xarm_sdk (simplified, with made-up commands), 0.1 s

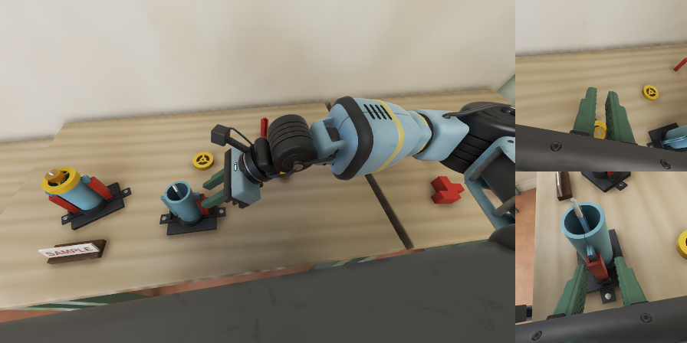R 402 61 86, 5 75 -66, 100 -6 0, 34. L 477 369 257, 75 -36 -55, -43 -90 0, 13. Base. Head -8 54. Camera 185 -11 446, 58 -9 -81, -15 -99 0
right.set_servo_cartesian([401.8, 61.5, 85.7, 180.0, -49.0, 86.4])
right.set_gripper_position(263)
left.set_servo_cartesian([477.4, 368.9, 257.1, 179.9, -56.3, -25.4])
left.set_gripper_position(100)
base.move(0.0, 0.0, 0.0)
head.move(-8.4, 53.8)

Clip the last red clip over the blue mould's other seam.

right.set_servo_cartesian([434.2, 30.6, 106.9, 179.9, -41.0, 76.4])
right.set_gripper_position(348)
left.set_servo_cartesian([477.3, 368.9, 256.9, 179.9, -56.3, -25.4])
base.move(-0.2, 0.1, 0.0)
head.move(-8.3, 53.8)
